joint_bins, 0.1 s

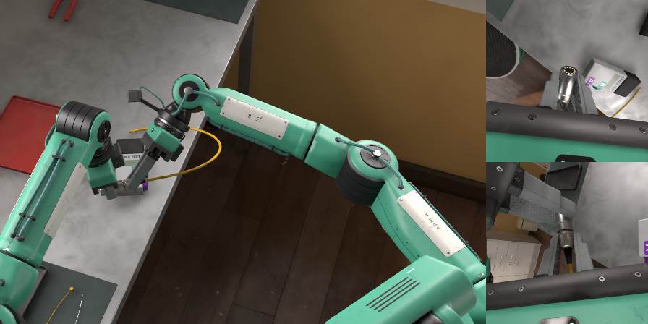R joints 91 -10 -79 40 -41 78 -23, 623 263 133, -45 73 -51, 74 -2 -67, 19. L joints 105 51 -88 90 104 -99 -51, 623 310 137, 1 -11 -99, 100 -4 1, 22. Torso joints 481. Camera -179 367 1345, 53 -22 -82, -33 -94 4

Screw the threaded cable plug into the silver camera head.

126 128 130 127 131 129 131 22 128 128 128 128 128 128 128 0 128
